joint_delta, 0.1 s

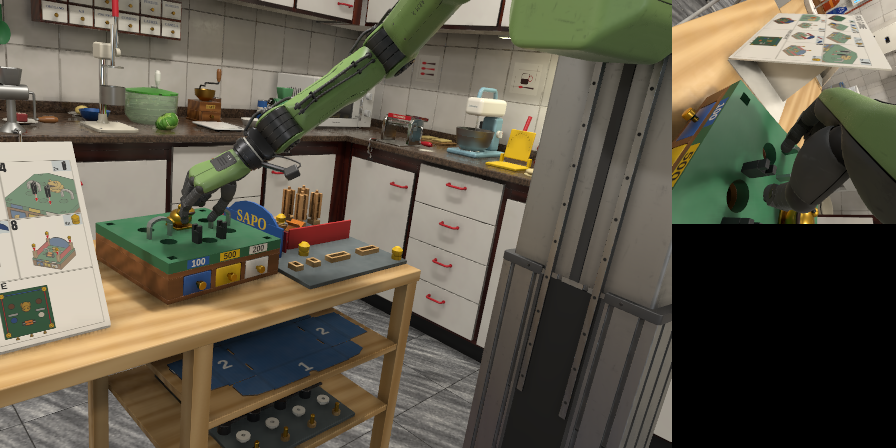R joints -35 57 94 -21 33, 343 -514 932, 13 -42 -90, 98 16 6, 24, tips 15 20 124, 15 75 125, 7 43 74, -10 40 66. Torso joints 899. Base. Camera 686 405 1225, -56 -78 -28, -83 55 12

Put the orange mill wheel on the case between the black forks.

R455579547454613501t500499500i500501500m500500500r500499499 B500500500
